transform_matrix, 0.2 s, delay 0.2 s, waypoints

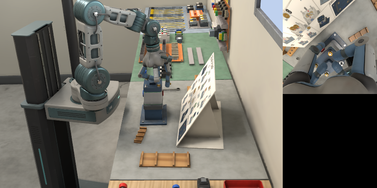R 378 83 989, 11 3 -99, -97 -21 -11, 37, tips 0 -35 168, 23 0 122, 0 21 124, -23 0 122. Base. Camera 767 -1436 1713, -27 86 -44, 96 27 -5
matrix: 0.214 -0.971 0.110 0.378 -0.977 -0.212 0.027 0.083 -0.003 -0.113 -0.994 0.989; gripper: 0.037; thumb: 0.000 -0.035 0.168; index: 0.023 0.000 0.122; middle: 0.000 0.021 0.124; ring: -0.023 0.000 0.122
base: 0.000 0.000 0.000

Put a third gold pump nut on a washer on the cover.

matrix: 0.214 -0.971 0.111 0.378 -0.977 -0.212 0.027 0.083 -0.003 -0.114 -0.993 1.005; gripper: 0.008; thumb: 0.000 -0.006 0.161; index: 0.021 0.000 0.123; middle: 0.000 0.021 0.125; ring: -0.021 0.000 0.123
base: 0.000 0.000 0.001
